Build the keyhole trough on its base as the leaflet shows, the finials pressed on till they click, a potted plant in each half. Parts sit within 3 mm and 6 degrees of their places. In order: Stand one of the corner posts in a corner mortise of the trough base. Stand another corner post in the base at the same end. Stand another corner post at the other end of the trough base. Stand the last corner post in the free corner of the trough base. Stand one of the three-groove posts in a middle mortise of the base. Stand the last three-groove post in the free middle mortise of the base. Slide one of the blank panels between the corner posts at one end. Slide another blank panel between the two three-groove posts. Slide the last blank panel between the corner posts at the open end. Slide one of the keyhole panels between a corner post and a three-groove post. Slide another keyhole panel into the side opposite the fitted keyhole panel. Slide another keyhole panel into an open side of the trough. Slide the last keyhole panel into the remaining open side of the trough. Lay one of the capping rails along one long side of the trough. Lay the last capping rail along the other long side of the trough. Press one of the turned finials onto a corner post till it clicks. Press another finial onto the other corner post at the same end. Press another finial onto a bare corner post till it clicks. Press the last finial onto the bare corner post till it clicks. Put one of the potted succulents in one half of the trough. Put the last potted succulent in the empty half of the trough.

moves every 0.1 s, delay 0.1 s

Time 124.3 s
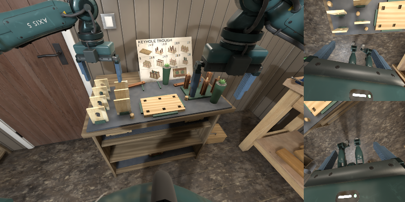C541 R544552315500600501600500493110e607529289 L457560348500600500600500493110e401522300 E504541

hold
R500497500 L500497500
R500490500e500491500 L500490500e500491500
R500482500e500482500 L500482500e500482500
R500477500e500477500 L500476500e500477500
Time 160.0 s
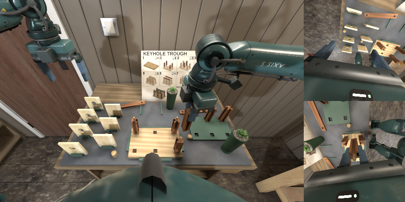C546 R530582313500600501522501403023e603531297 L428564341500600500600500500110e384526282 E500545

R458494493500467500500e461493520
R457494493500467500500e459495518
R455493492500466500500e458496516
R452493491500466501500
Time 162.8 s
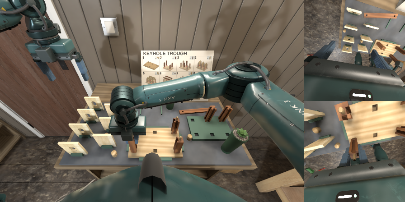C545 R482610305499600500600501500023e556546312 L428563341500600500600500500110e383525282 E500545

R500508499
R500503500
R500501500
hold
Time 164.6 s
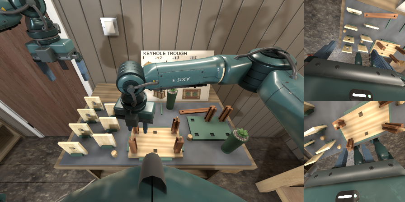C546 R491593309499600501598501478042e567537311 L428564341501600500600499500110e384525282 E500545

R551502523499524499500
R550505523499525499500
R550505523500526500500
R551505522500526500500
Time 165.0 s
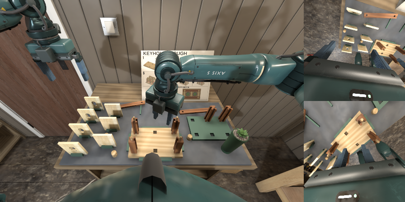C546 R513593319499600500584500445042e587537306 L428564341501600500600499500110e384525282 E500545

R551504522500526499500
R551504523500526499500e532497479
R550504523500525499500
R551504523500525500500
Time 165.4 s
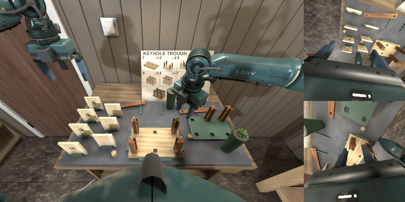C546 R535595328499600500556500417042e603538297 L428564341501600500600499500110e384525282 E500545

R552505523500524500500
R551504523501522499500
R550504523501520499500
R544506520500517500500
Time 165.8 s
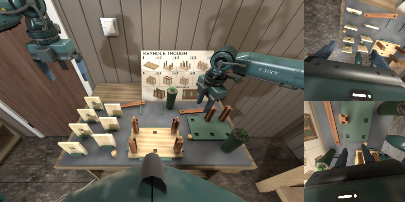C546 R557597339499600501524501403042e613538288 L428564341500600500600500500110e383525282 E500545

R537509516500514500500
R523514510500509499500
R509517505500505499500
R502512502
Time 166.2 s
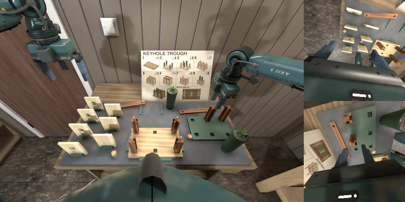C546 R572601345499600500503500400042e617540285 L428564341500600500600500500110e383525282 E500545

R500504500501501500500
hold
hold
hold
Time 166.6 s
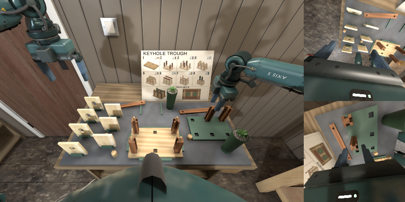C546 R573604346500600501500501400042e617542285 L428564341500600500600500500110e384525282 E500545

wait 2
R500512500
R501523500
R501524500
R500517501
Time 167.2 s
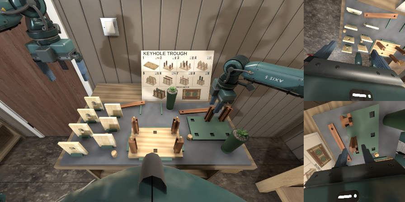C546 R573609346500600501500501400042e617543285 L428564341500600500600500500110e384525282 E500545

R499510500
R499504500500500500500
R500501500
hold
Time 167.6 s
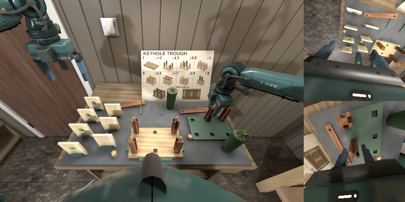C546 R573614346500600501500501400042e616545285 L428564341500600500600500500110e384525282 E500545

hold
R500500500500500500460
R500500500500500500460
R500500500500500500462
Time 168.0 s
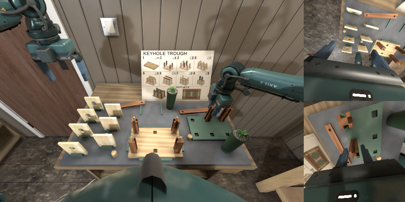C546 R573614346500600501500501400034e616545285 L428564341500600500600500500110e384525282 E500545

hold
hold
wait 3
R500488500
R499475500e502487499
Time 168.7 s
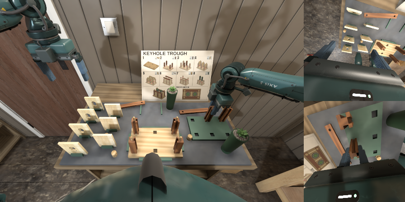C546 R573614346500600501500501400023e616545285 L428564341500600500600500500110e384525282 E500545

R498461500
R494454498
R485453495
R475457493
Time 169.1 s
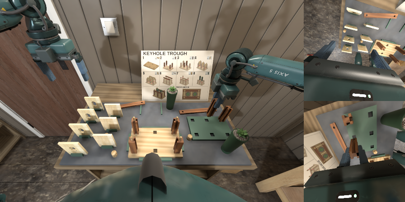C546 R572599346500600501500501400023e617539285 L428564341500600500600500500110e384525282 E500545

R463466490
R455477488
R451483487
R450486487e476489520
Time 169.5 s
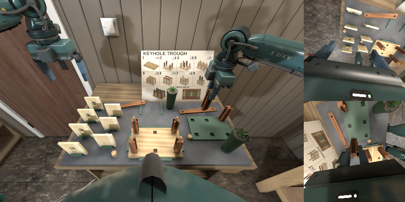C546 R557584341500600501500501400023e612534290 L428564341500600500600500500110e384525282 E500545

R450488486e475489519
R450488486e471492520
R450488487e469491519
R449488487
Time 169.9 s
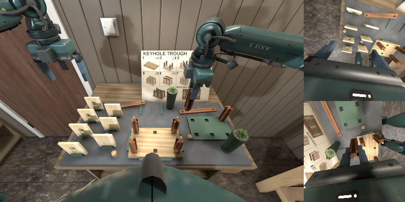C546 R536578335500600501500501400023e601530298 L428564341500600500600500500110e384525282 E500545

R449492486
R450498486
R458514489
R468530492
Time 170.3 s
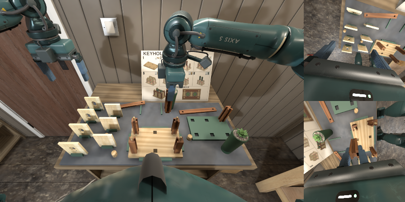C546 R514575329500600501500501400023e585527306 L428564341500600500600500500110e384525282 E500545

R482544495
R492549498
R498549499
R500543500
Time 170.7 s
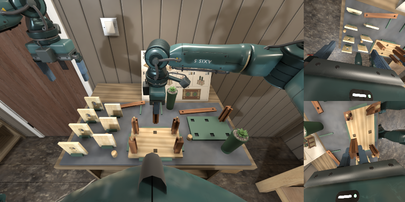C546 R504592327500600500500500400023e577535309 L428564341500600500600500500110e384525282 E500545

R501534500
R500523500
R500511500
R500504500
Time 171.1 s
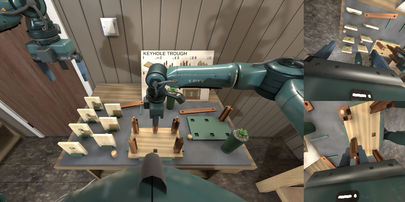C546 R504607327500600500500500400023e577543309 L428564341500600500600500500110e384525282 E500545

hold
hold
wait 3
R500501501
R500502501499500500500
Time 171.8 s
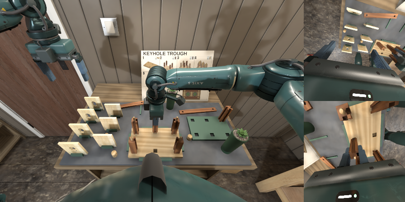C546 R504608327500600501500501400023e577543309 L428564341500600500600500500110e384525282 E500545

R500504500
R500506500
R500508500
R500508500
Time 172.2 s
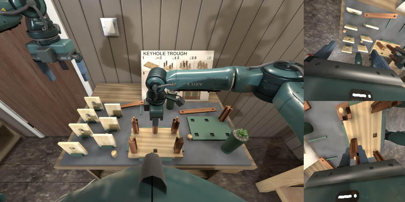C546 R504610327500600500500500400023e577544309 L428564341500600500600500500110e384525282 E500545

R500507500
R500505500
R500504500
hold
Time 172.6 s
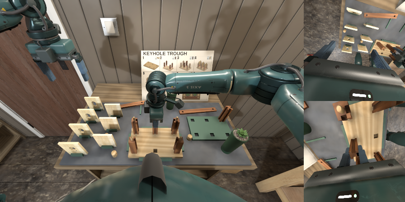C546 R504613327500600500500500400023e576546309 L428564341500600500600500500110e384525282 E500545

hold
R500501500500500500519
hold
hold
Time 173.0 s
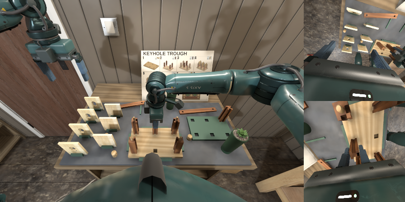C546 R504613327500600500500500400032e576546309 L428564341500600500600500500110e384525282 E500545

hold
hold
hold
R502483500500504500500
R506467501500509500500
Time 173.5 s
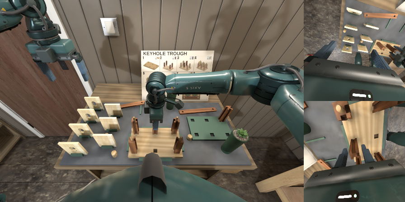C546 R504613327500600500500500400042e576546309 L428564341500600500600500500110e384525282 E500545

R517460505500515500500e518476496
R530463507500519500500
R543476509500523500500
R550490510500525500500
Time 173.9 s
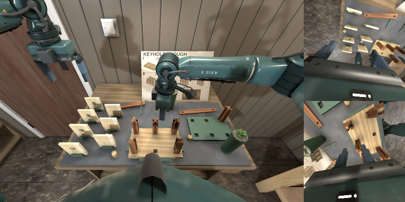C546 R514597329499600500476500403042e584538307 L428565341500600500600500500110e384526282 E500545

R554498511500526500500
R554501511500527500500
R554503511500528500500
R554503512500528499500
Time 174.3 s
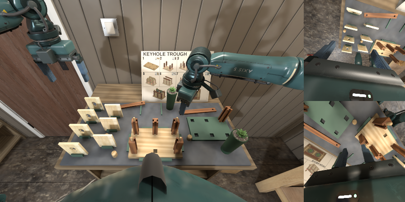C546 R537596334499600501440500420042e601537299 L428565341500600500600500500110e383526282 E500545

R554503512499528499500
R554502512500528500500
R553502511500528500500
R554502511500527499500e519498479 Le500500499
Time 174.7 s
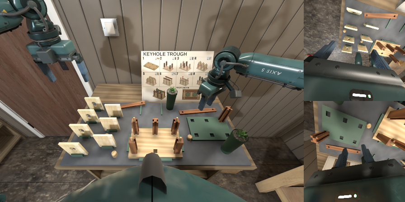C546 R560597339499600501412499452042e614538288 L428565341501600500600499500110e383526282 E500545

R553503511500524499500e515499482
R553502512500523500500e513501483
R547505510500519500500e509500487
R538509508500514499500
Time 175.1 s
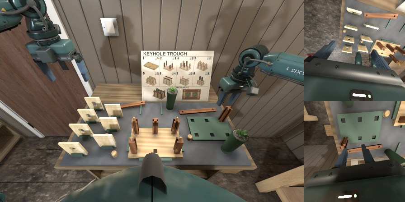C546 R583598344499600500401499487042e621538280 L428564341500600500600500500110e383525282 E500545

R522513505501509499500
R509516502500506500500
R503512501500503500500
hold
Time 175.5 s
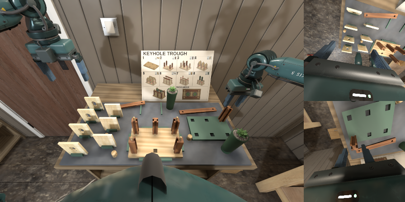C546 R592603346499600501400499500042e622539277 L428564341500600500600500500110e384525282 E500545

hold
hold
hold
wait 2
R500512499
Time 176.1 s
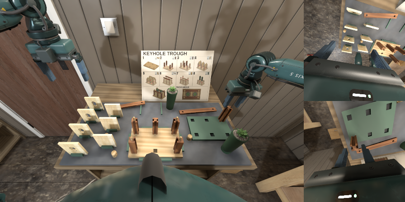C546 R592604346499600501400499500042e622540277 L428564341500600500600500500110e384525282 E500545

R499522499500500499500
R500524499
R500518500
R500510500
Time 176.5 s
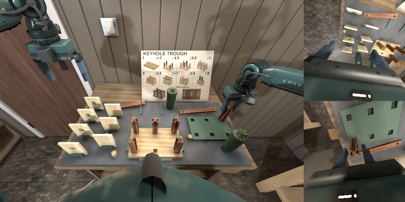C546 R592612346500600501400500500042e622542278 L428564341500600500600500500110e384525282 E500545

hold
hold
R500500500500500500460
R500500500500500500460
R500500500500500500460
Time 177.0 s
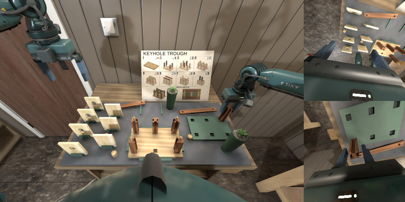C546 R591614346500600501400500500042e622543278 L428564341500600500600500500110e384525282 E500545

R500500500500500500466
hold
hold
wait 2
R500488500500498500500
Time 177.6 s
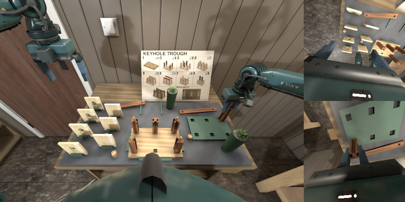C546 R591614346500600501400500500023e621543278 L428564341500600500600500500110e384525282 E500545

R498474499500494500500
R491461496500484500500
R483457492500474500500
R473464487500468500500
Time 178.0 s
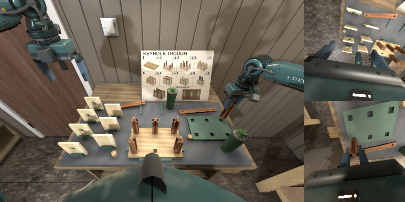C546 R590604345500600501401500488023e622540277 L428564341500600500600500500110e384525282 E500545

R466476484499467500500
R463486482499466500500
R462490482500465500500e494493508
R463493483500466500500
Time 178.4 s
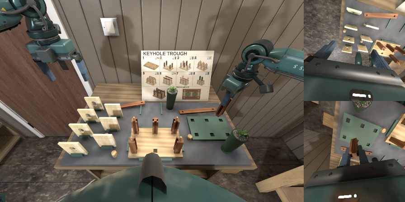C546 R576592338500600501418501442023e622536278 L428564341500600500600500500110e384525282 E500545

R464494484499467501500
R465494484499466501500
R466494484500466500500
R466493484500466500500
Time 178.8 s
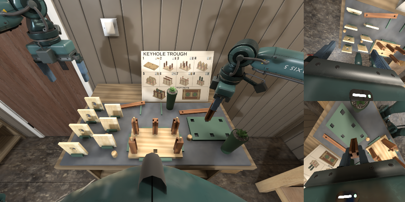C546 R561590331500600501458501409023e619535282 L428564341500600500600500500110e384525282 E500545

R467493485499466500500
R467494485499466500500e484494516
R467494484500466501500e483492515
R467494484500466501500
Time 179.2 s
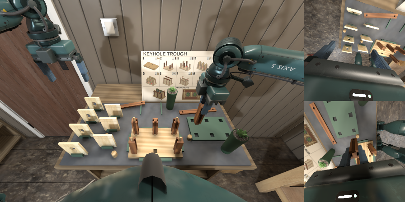C546 R546587324500600501508501400023e613533289 L428564341500600500600500500110e383525282 E500545

R466493484500466500500
R466493484500467500500
R464493484500466500500
R463493483499466501500
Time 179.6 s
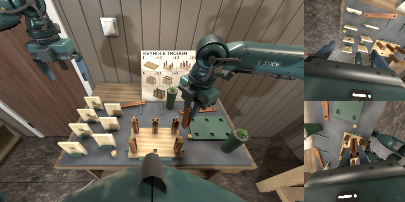C546 R532583317500600501556501417023e604531296 L428563341500600500600500500110e384525282 E500545

R463494483499466501500
R461499482500466500500
R461508482500466500500
R467525485500467501500e469510513
